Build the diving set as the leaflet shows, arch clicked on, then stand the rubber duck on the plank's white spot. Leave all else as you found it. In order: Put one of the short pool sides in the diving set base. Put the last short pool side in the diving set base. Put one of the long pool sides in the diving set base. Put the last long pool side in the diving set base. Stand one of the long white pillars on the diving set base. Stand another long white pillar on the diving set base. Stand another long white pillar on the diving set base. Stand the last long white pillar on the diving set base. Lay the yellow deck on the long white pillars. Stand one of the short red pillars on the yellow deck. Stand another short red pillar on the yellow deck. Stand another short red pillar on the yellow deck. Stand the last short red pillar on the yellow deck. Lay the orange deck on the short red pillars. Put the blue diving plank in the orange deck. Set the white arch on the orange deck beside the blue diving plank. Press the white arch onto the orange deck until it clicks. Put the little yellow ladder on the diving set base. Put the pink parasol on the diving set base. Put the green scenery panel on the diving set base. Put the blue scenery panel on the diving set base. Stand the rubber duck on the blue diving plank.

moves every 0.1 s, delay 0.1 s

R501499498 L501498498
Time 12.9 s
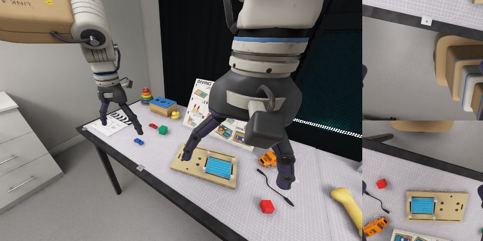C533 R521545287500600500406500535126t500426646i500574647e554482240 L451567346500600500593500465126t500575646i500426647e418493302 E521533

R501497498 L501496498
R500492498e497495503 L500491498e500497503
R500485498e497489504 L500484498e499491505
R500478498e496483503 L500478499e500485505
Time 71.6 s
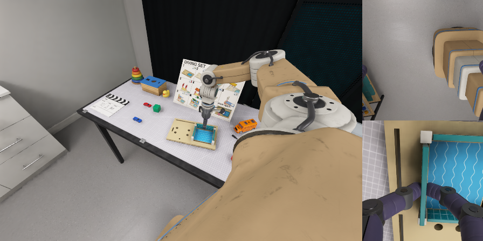C545 R536645384505600503473504404000t500493644i500508645e568547353 L370562224500600500565500576126t500575646i500426647e400491179 E450545

R500499499
hold
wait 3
R501499499499500500500
hold
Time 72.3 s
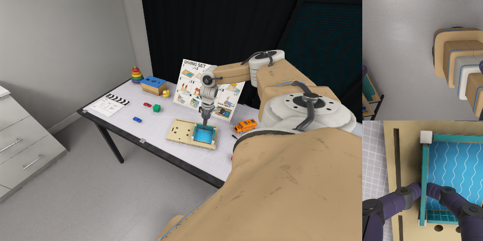C545 R536645384505600503473504404000t500493644i500508645e568547353 L370562224500600500565500576126t500575646i500426647e400491179 E450545

R501499498499500501500
R500498498499500501500
hold
R500499499499500500500
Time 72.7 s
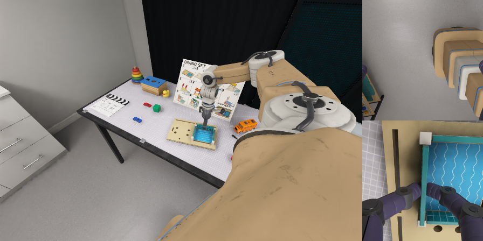C545 R536645384504600501473502404000t500493644i500508646e568547353 L370562224500600500565500576126t500575646i500426647e400491179 E450545

hold
hold
R501500499499500501500
R501501499
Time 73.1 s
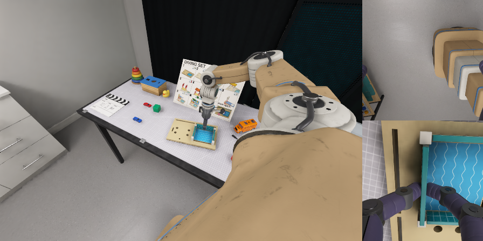C545 R536645384504600500473501404000t500493644i500508646e567547353 L370562224500600500565500576126t500575646i500426647e400491179 E450545

R500502498
R500503498
R500504498
R501504499
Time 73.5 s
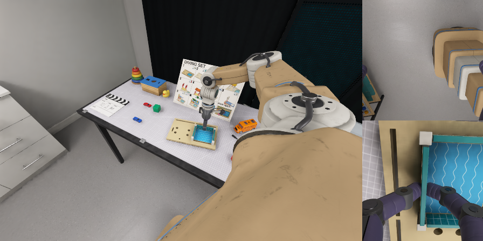C545 R536647384503600499473500404000t500493644i500509646e567548353 L370562224500600500565500576126t500575646i500426647e400491179 E450545

R501504499
R500502499
hold
hold
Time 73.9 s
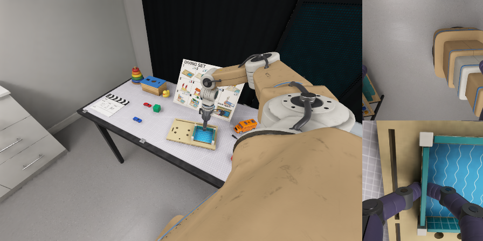C545 R536649385503600499473500404000t500493644i500509646e566549353 L370562224500600500565500576126t500575646i500426647e400491179 E450545

R500498499
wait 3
Rt500523486i500465476
Rt500508496i500486494
Rt500499500i500501500
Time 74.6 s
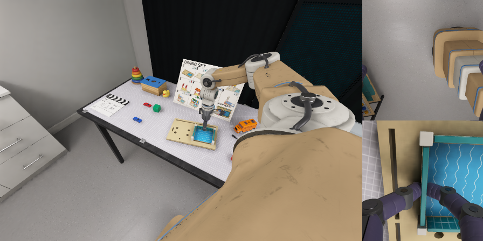C545 R536649384503600499473500404000t500493644i500509646e566549353 L370562224500600500565500576126t500575646i500426647e400491179 E450545

Rt500497500i500503500
Rt500497500i500503500
hold
hold
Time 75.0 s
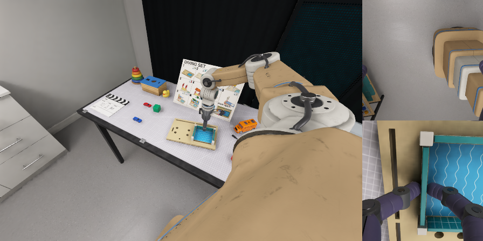C545 R536649385503600499473500404006t500490645i500512646e566549353 L370562224500600500565500576126t500575646i500426647e400491179 E450545

Rt500498500i500501500
R500496499t500497501i500501500
R501485499t500497501i500501500
R501473500501498500500i500501500
R502464507504492500500
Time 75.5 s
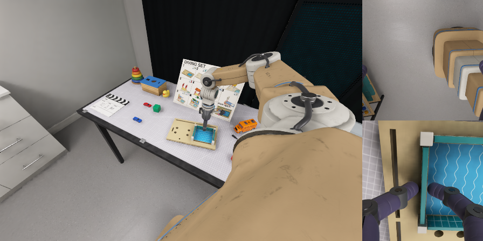C545 R536647384503600499473500404010t500487645i500513646e567548353 L370562224500600500565500576126t500575646i500426647e400491179 E450545

R502461515508487501500
R503459519510484501500t500499500
R503461519509483501500
R503464517509484500500
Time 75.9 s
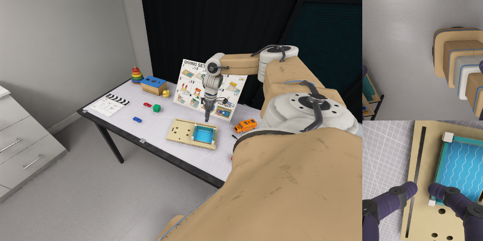C545 R537631390501600509489510401012t500486646i500514646e573543351 L370562224500600500565500576126t500575646i500426647e400491179 E450545

R502468515508487500500
R502475511506490500500
R501483507504493500500
R501490503
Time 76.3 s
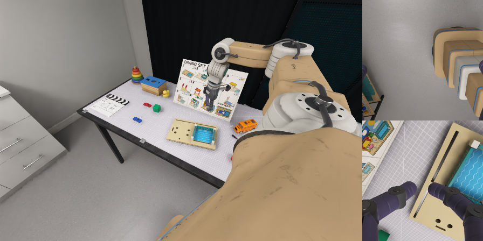C545 R538619398498598520509520402012t500485646i500514646e578540349 L370562224500600500565500576126t500575646i500426647e400491179 E450545

R500496500501499500500
hold
hold
hold
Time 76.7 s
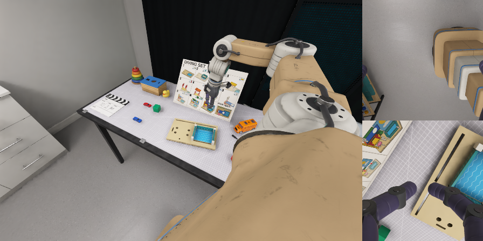C545 R538617399497598522512522403012t500485646i500514646e578539349 L370562224500600500565500576126t500575646i500426647e400491179 E450545

R500498499
B498499497
B492496488
B484491476
B475486463
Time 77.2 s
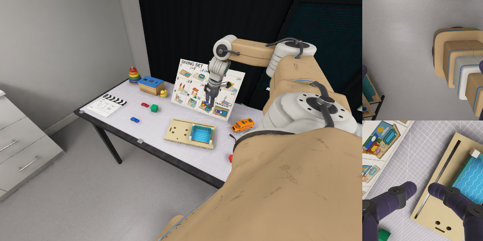C545 R539616399498598522512522403013t500485646i500514646e578539350 L370562224501600500565500576126t500575646i500426647e401491178 E450545

B468482451
B461480441
B455477432
B451475427
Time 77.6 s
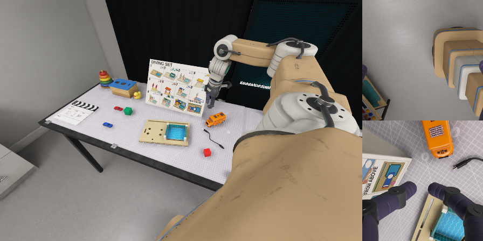C545 R539617398497598522512522403013t500485646i500514646e574539351 L370562224500600500565500576126t500575646i500426647e399491175 E450545

B449474424
B447474422
B448474423
B451475426
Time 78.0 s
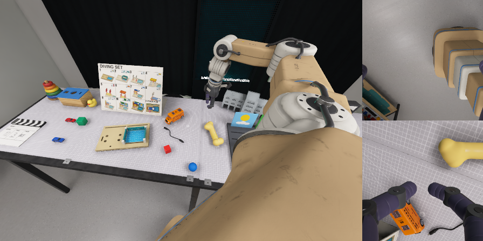C545 R538617398497598522512522403013t500485646i500514646e579539348 L370562224500600500565500576126t500575646i500426647e400491178 E450545

B456478434
B462481443
B469483453
B477487464
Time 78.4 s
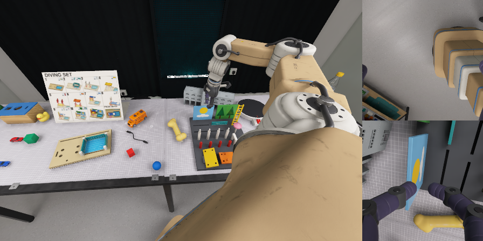C545 R537617399497598522512522403013t500485646i500514646e573539351 L369562224500600500565500576126t500575646i500426647e398491177 E450545

B485492477
B493496490
hold
hold
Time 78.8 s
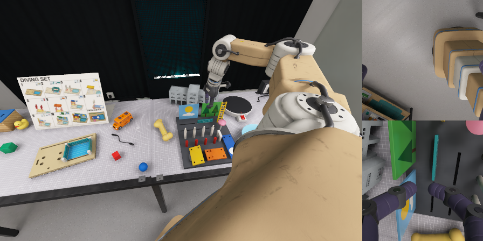C545 R537617399497598522512522403013t500485646i500514646e577539349 L369562224500600500565500576126t500575646i500426647e399491179 E450545

hold
hold
hold
hold
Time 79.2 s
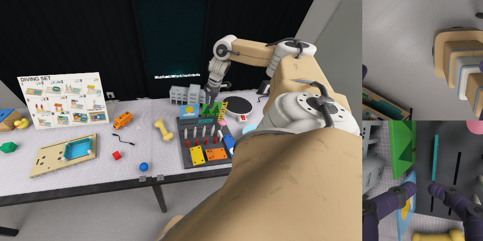C545 R538617399497598522512522403013t500485646i500514646e578539349 L370562224500600500565500576126t500575646i500426647e400491179 E450545

hold
R499509498
R498520498
R497533499
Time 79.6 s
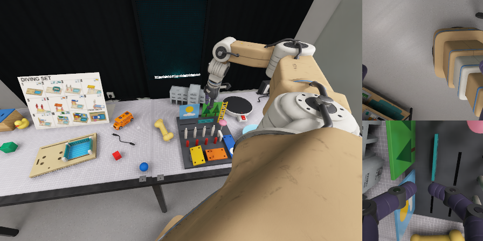C545 R538620399497598522512522403013t500485646i500514646e578540349 L370562224500600500565500576126t500575646i500426647e400491179 E450545

R496540499
R496542498
R497539498501499501500
R498532498
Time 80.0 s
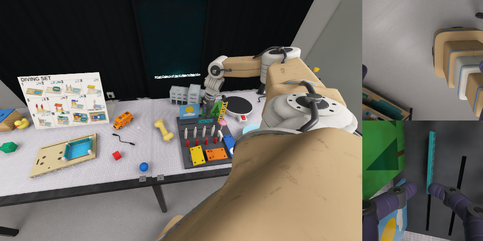C545 R536637399498598521512522403013t500485646i500514646e574544351 L370562224500600500565500576126t500575646i500426647e400491179 E450545

R499524498
R500516499
R500510499
R500505499
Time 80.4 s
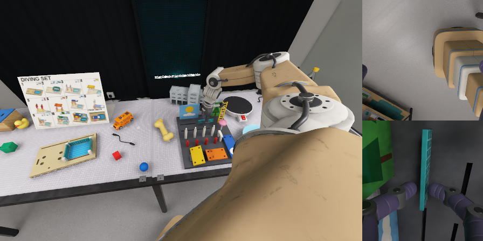C545 R536647399497598522513522403013t500485646i500514646e571548352 L370562224500600500565500576126t500575646i500426647e400491179 E450545

hold
hold
Rt500504500i500496500
hold
Rt500504500i500496500
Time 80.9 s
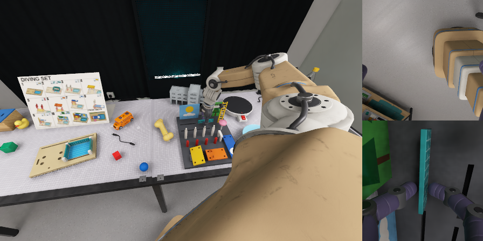C545 R536648399497597522513522403011t500486646i500513646e571549352 L370562224500600500565500576126t500575646i500426647e400491179 E450545

Rt500504500i500496500
Rt500504500i500495500
Rt500505498i500491496
Rt500517490i500473484
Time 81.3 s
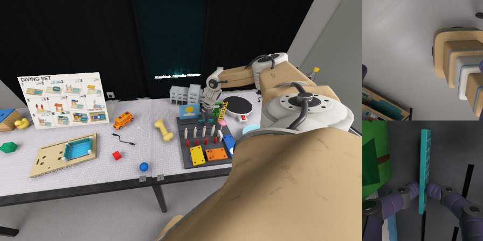C545 R536648399497597522513522403004t500490646i500510647e571549352 L370562224500600500565500576126t500575646i500426647e400491179 E450545

Rt500528481i500460469
Rt500530479i500458466
Ri500458467
Rt500529481
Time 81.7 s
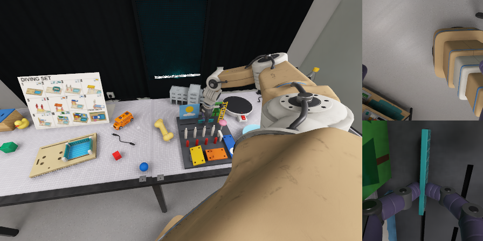C545 R536648399497598522513522403000t500492644i500508645e571549352 L370562224500600500565500576126t500575646i500426647e400491179 E450545

hold
hold
R500489499
R500478499
R499464499500500500500
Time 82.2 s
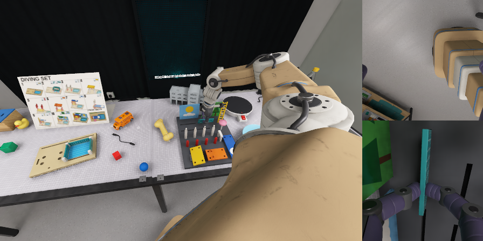C545 R536646399497597522513522403000t500492644i500508645e571548351 L370562224500600500565500576126t500575646i500426647e400491179 E450545

R499453498
R500446497
R498445495
R489450488498502499500
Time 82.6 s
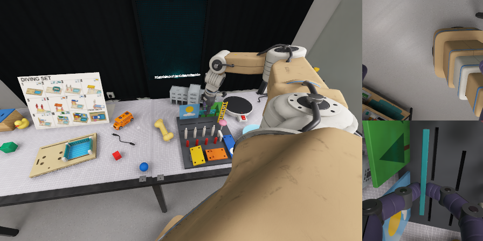C545 R535626398496597522513523403000t500493644i500508645e576543350 L370562224500600500565500576126t500575646i500426647e400491179 E450545

R477459479496505499500e484484507 Le500500503
R467475471494507500500e475481510 Le500500503
R461487465493508499500e469482511
R459498461492509499500e465482510
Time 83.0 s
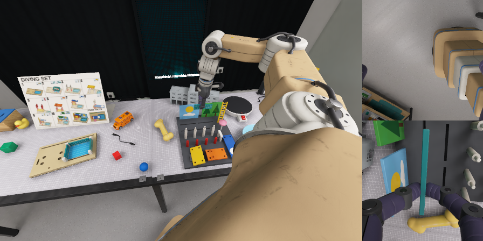C545 R525613390497598517505517402000t500493644i500508645e572537352 L370562224500600500565500576126t500575646i500426647e400491179 E450545

R458504460492509500500e461484509
R460512462493508500500e460488507
R463520464493507500500e461495506
R466525468494507500500e461502504
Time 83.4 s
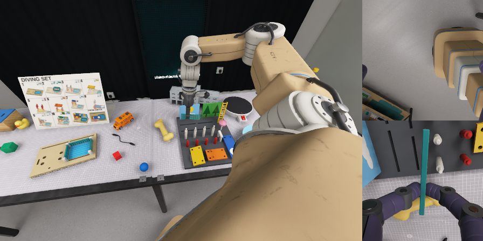C545 R508617374500600508493508401000t500493644i500508645e558530355 L370562224500600500565500576126t500575646i500426647e400491179 E450545

R470524471495506500500e465509503
R478519478496505501500e474509501
R486512485497503501500e485507501
R494506492
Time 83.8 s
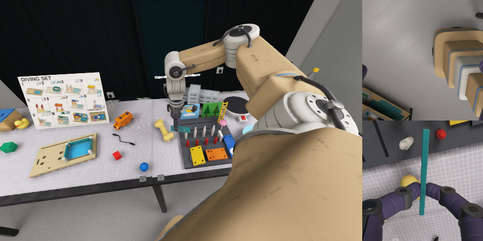C545 R497626364501600501485501401000t500493644i500508645e545532357 L370562224500600500565500576126t500575646i500426647e400491179 E450545

hold
hold
hold
hold
B503502506
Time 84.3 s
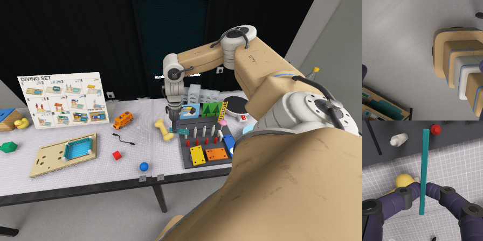C545 R495627363500600500485500401000t500493644i500508645e543533357 L370562224500600500565500576126t500575646i500426647e400491179 E450545

B510507517
B518512530
B524518542
B530522552
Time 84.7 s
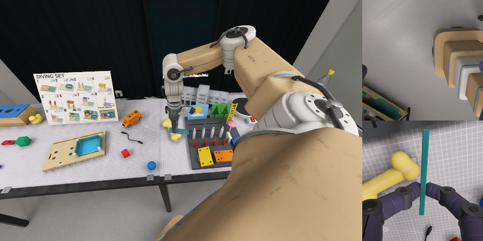C545 R495627363500600500485500401000t500493644i500508645e545533356 L369562224500600500565500576126t500575646i500426647e400491180 E450545

R500498498500501500500 B535526561
B539529568
R501498498500500500500 B541532572
B541532572
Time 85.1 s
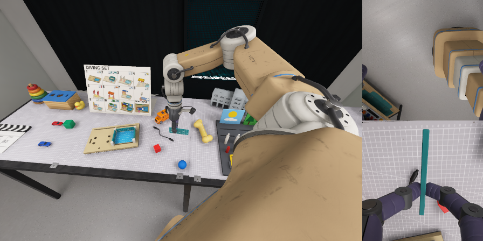C545 R495627362500600500484500401000t500493644i500508645e549533355 L370562224500600500565500576126t500575646i500426647e401491181 E450545

B539530569
B537527564
B533524558
B528521548
